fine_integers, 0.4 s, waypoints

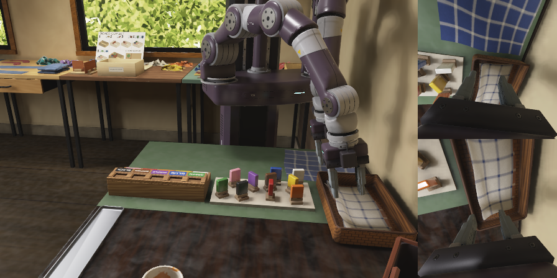R 562 12 106, 11 18 -98, 31 93 20, 50. L 380 76 105, 7 19 -98, 33 92 20, 50. Base. Camera 1214 -479 525, -91 20 -36, 22 98 0
56245,1179,10583,5005,30045,2974,5007,38032,7598,10495,5251,30399,3095,4995,0,0,0

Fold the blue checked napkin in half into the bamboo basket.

50291,3867,15702,5207,30935,100,5007,31817,9948,15631,5299,31002,114,4995,3,1,0
